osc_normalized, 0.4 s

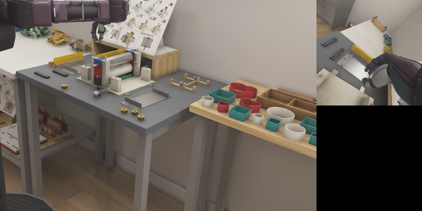R 553 -162 994, -2 3 -100, 34 94 2, 15, tips 13 26 104, 20 54 105, 6 54 105, -8 34 55, -18 33 49. Base. Camera -897 -998 1415, 86 30 -40, 37 -93 8

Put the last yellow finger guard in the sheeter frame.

[0.141, 0.572, -0.146, -0.030, -0.014, 0.057, 0.62, 0.000, 0.000, 0.000, 0.000, 0.000, 0.000, 0.000, 0.000, 0.000, 0.000, 0.000, 0.000, 0.000, 0.000, 0.000, 0.000, 0.000, 0.000]
